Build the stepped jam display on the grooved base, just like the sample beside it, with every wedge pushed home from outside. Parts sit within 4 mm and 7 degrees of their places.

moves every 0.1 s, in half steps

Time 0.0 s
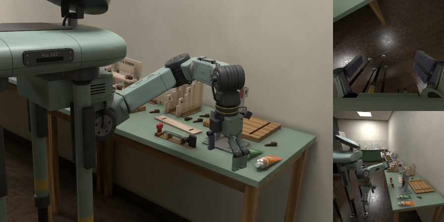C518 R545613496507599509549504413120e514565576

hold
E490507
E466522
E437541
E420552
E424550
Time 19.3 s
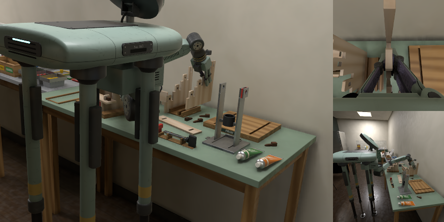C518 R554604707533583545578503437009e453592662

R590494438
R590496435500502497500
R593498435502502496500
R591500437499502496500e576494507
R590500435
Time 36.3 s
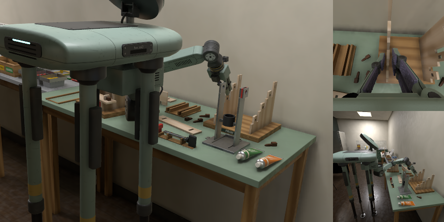C518 R571603668539578549581496441018e468591665

R464492492478476496500e475472493
R461502495478474493516e469486493
R458510498479470492500e466494493
R453516496479468492510e459494491
R453518496481470493500e459498491
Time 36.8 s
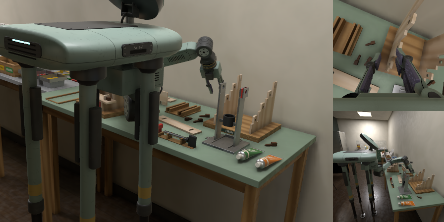C518 R560605666533584542592481466041e459587663

R451520496483470493511e454496488
R448524496483468493500e455500486
R446526494486466494510e451490482
R448528493485466495500e456496484
R449528492485466495510e460504485
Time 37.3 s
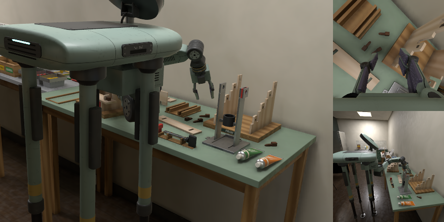C518 R546611665526588539596472497056e447586659

R448528490485466495500e453488478
R447528489485466498510e453480475
R448528485484468501500e466488480
R451530485484468503510
R451530485483468505500
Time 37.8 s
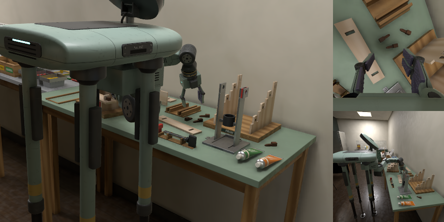C518 R533619661516593533592473530075e437584654

R451530485481468506500e475484482
R454530482481470509500e477466478
R457528482481470512500e487466482
R464526484479472513500e497484494
R467524484481472515500e503492500
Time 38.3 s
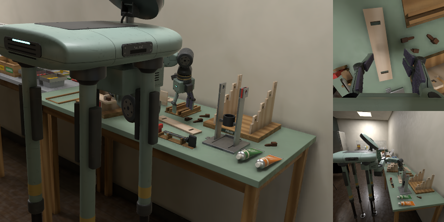C518 R522626657502598521582487555075e432579650

R475522487484476515500e508492503
R482520489485478513500e510476499
R490512495e506478497
R496504498497496503500
R500500500
hold
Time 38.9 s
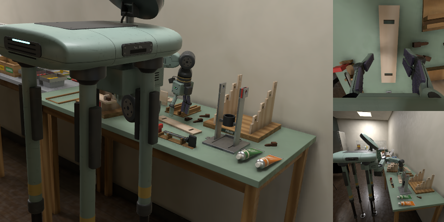C518 R518630655491599510574500568075e434576650

hold
hold
R500522500
R501542501
R501546501
R499538501
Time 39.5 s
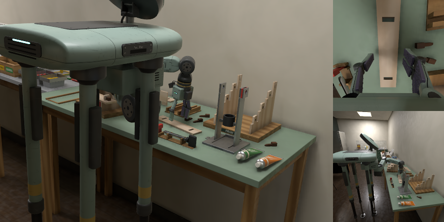C518 R518635656491599510574500567075e434579651

R500532500
R500528500
R500518500
hold
hold
